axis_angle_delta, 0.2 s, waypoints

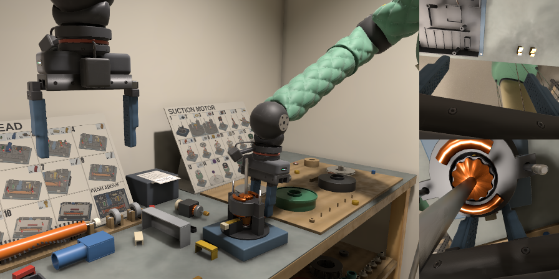R 530 -19 888, 0 7 -100, 100 0 0, 35. L 456 407 1106, 0 0 -100, 0 -100 0, 110. Base. Camera -29 580 1204, 77 -61 -18, -62 -79 1

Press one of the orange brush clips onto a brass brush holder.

right position: 0.0 0.0 0.0; rotation: -0.78 0.29 0.56 0.2; gripper: 3.3
left position: 0.0 0.0 0.0; rotation: 0.66 -0.75 -0.02 0.1
base: 0.0 0.0 0.0
